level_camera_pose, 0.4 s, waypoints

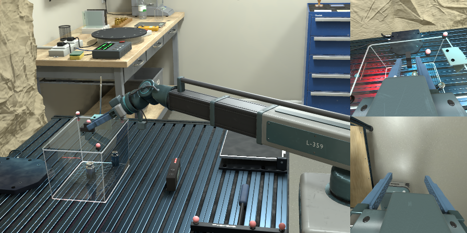R 890 726 1714, 0 100 0, 98 0 -21, 80. L -292 608 1586, -84 50 20, 23 0 97, 34. Camera 821, -1 35 94, 100 4 0
R723682678500600500598500479080 L427652647416550520523500597034

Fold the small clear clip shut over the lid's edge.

R723682679500600500598500479080 L431648635419543539543499590027
